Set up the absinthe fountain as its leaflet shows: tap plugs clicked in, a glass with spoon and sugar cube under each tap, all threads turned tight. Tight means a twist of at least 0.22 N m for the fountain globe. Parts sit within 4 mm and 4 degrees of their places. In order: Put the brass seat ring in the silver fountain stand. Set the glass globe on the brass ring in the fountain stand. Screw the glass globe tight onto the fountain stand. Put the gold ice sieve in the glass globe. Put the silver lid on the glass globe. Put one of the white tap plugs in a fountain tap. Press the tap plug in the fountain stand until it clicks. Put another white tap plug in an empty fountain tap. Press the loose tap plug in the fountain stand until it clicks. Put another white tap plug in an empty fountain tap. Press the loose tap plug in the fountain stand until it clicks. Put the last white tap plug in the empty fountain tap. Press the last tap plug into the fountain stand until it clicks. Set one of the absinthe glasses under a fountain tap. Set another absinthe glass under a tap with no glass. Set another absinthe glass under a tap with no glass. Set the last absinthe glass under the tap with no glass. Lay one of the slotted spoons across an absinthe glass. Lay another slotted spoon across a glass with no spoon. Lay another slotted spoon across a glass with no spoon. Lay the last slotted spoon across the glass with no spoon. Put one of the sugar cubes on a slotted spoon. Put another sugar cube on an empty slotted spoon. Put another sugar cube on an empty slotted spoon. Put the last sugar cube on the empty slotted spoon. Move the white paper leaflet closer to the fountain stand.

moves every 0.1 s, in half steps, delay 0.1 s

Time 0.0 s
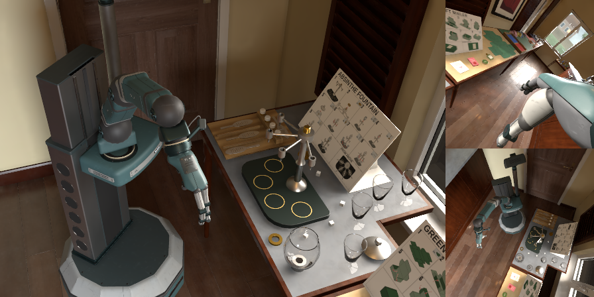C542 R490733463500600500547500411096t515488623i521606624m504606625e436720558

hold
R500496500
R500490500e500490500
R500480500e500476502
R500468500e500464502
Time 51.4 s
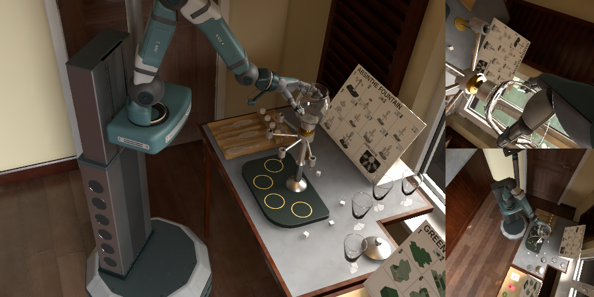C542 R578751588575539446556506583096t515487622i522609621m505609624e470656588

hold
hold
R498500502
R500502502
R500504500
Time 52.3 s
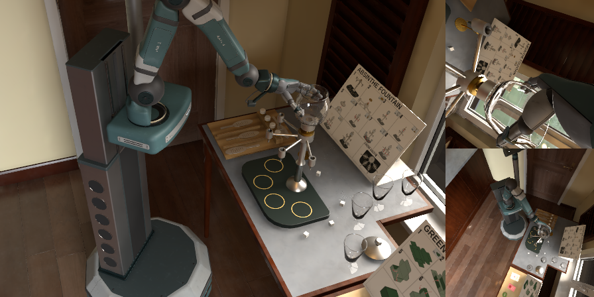C542 R578752588575539447556506583096t516487622i522609621m505609625e471656588

R500502500
R502502500t499524503i499487504m499487502
hold
hold
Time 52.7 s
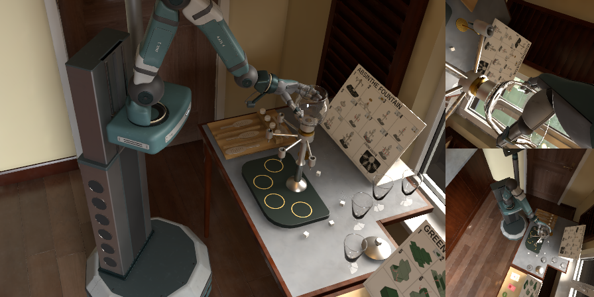C542 R578753588575539446556506583096t516487622i522610621m504609625e472656588

R504502501
hold
hold
R502500500
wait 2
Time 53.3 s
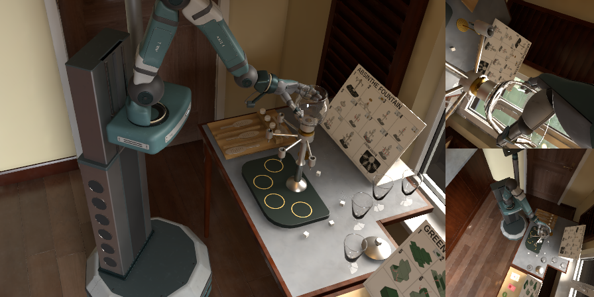C542 R578753588575539446556506583096t516488623i522610621m504610625e471656588

Ri498484504m501486502
R500498500
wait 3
R500500500500500500500t499516502i499489503m500490501
Rt500504501i500497501m500497500
Rt500498500i500501500m500501500
Rt500496499i500503498m500503498
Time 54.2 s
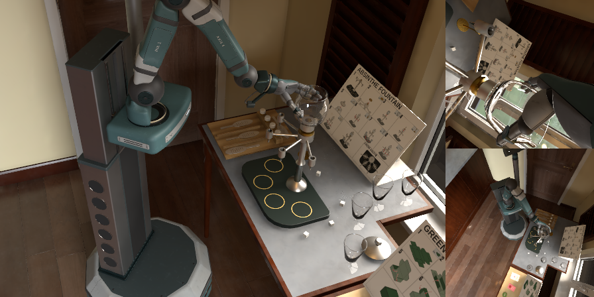C542 R578753588575539446556506583096t517488623i522611620m505611624e471656588

Rt500495498i499504496m500504497
Rt500487493i499517487m500515488
Rt501478485i499516488m500517486
Rt500482486
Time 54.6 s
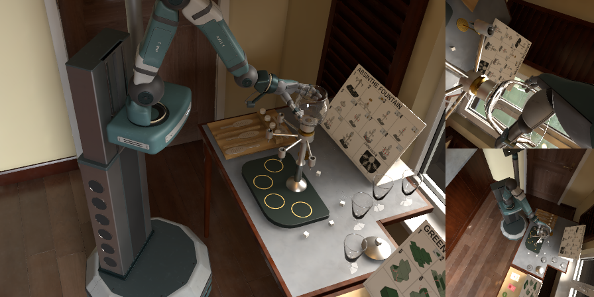C542 R578753588575539446556506583096t517481620i522618615m505617620e471656588

Rt496492491
Rt496499497
Rt498500499
Rt501500499
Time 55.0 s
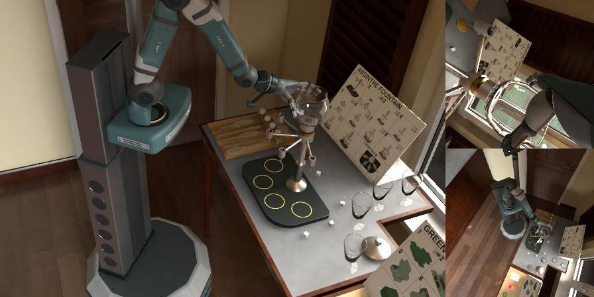C542 R578753588575539446556506583096t514464607i521630607m505630609e471656588

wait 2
R495498507500498500500
R488496512
R484492515501496504500
R484488513499496508500
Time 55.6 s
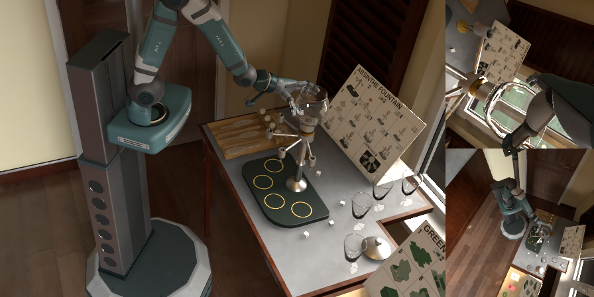C542 R577752589575539447555506583096t515464606i521630607m505630609e470656588

R487486510500498514500
R493486507499498520500
R499486506498498527500
R501484506497498533500
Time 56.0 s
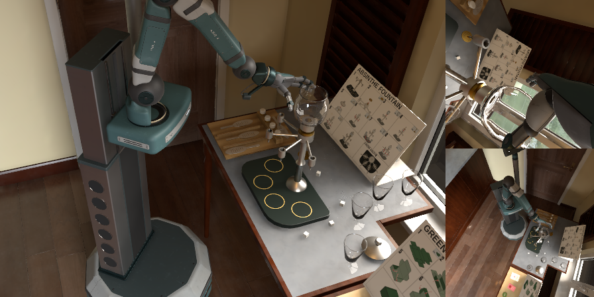C542 R574750592572546448553512584096t515464606i521630607m505630609e463654588

R505482505496498539500
R509480505495498545500
R511482504491494550500
R512486502488492552500
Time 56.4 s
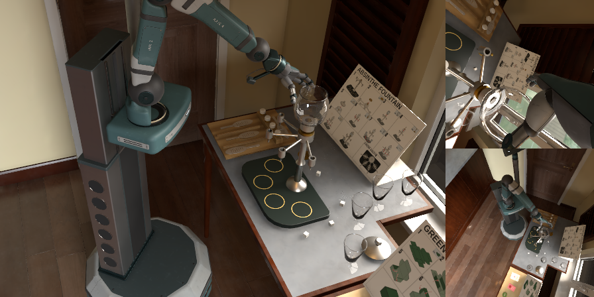C542 R574747593557563447545530584096t515464606i521630607m505630609e461654587

R514490500488490552500
R516492498487486550500
R514496496487484548500
R514498496489484546500
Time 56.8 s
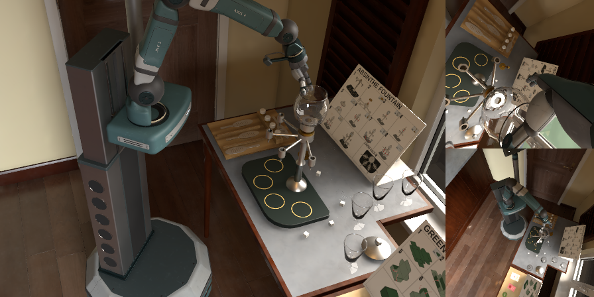C542 R576744593535575444522552583096t515464606i521630607m505630609e473657589

R511502494492484542500
R509504493493486535500
R507506491496486527500
R504508489497486519500
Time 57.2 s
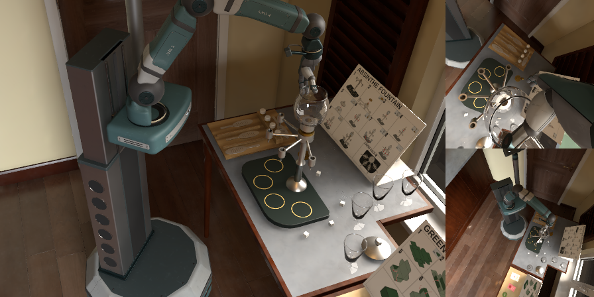C542 R578745592518579442494560580096t515464606i521630607m505630609e488663591

R504512487498488512500
R502516488499490508500
R504520485
R504520483500500500500
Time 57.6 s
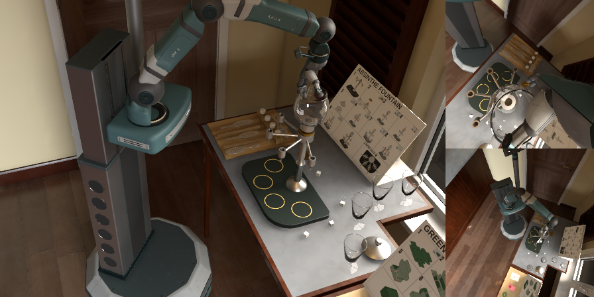C542 R579747590515580442480560577096t515464606i521630607m505630609e494667590

R502512490
hold
R498500500
hold
